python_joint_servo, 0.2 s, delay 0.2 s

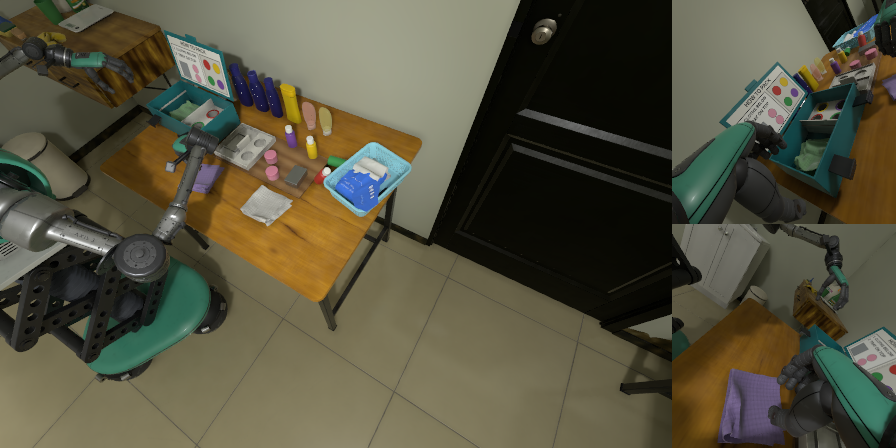R joints 23 61 -11 106 107 -74 -65, 452 -240 809, 5 23 -97, 14 96 23, 29, tips 15 25 125, 21 69 125, 4 69 125, -12 70 122, -28 72 109. L joints 61 60 -44 107 84 -50 -13, 581 166 900, 21 -22 -95, -65 70 -30, 70, tips 15 -4 124, 21 -89 125, 4 -90 125, -13 -89 122, -28 -92 108. Torso joints 171. Base. Camera 98 -1014 1528, 42 30 -86, 47 -88 -7
right.servo_j([0.397, 1.065, -0.196, 1.858, 1.869, -1.284, -1.140])
right.gripper.move(0.029)
right.move_thumb(0.015, 0.025, 0.125)
right.move_index(0.021, 0.069, 0.125)
right.move_middle(0.004, 0.069, 0.125)
right.move_ring(-0.012, 0.070, 0.122)
right.move_little(-0.028, 0.072, 0.109)
left.servo_j([1.063, 1.039, -0.767, 1.862, 1.464, -0.865, -0.226])
left.gripper.move(0.070)
left.move_thumb(0.015, -0.004, 0.124)
left.move_index(0.021, -0.089, 0.125)
left.move_middle(0.004, -0.090, 0.125)
left.move_ring(-0.013, -0.089, 0.122)
left.move_little(-0.028, -0.092, 0.108)
torso.move(0.171)
base.move(0.000, 0.000, 0.000)

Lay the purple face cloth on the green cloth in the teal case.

right.servo_j([0.463, 1.033, -0.267, 1.835, 1.815, -1.322, -1.155])
right.gripper.move(0.030)
right.move_little(-0.027, 0.072, 0.109)
left.servo_j([0.772, 1.185, -0.565, 1.843, 2.010, -0.776, -0.821])
left.move_index(0.021, -0.089, 0.126)
left.move_middle(0.004, -0.089, 0.126)
left.move_ring(-0.013, -0.090, 0.122)
